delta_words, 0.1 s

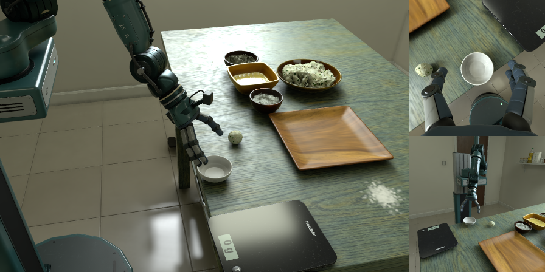R 12 556 710, 58 78 -24, -38 0 -93, 101, tips 0 -58 122, 10 57 123, -10 57 123. Camera 648, 0 60 80, 100 0 0

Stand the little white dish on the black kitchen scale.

R right 1 down 5 near 1 close 1t500500500i500500500m500500500
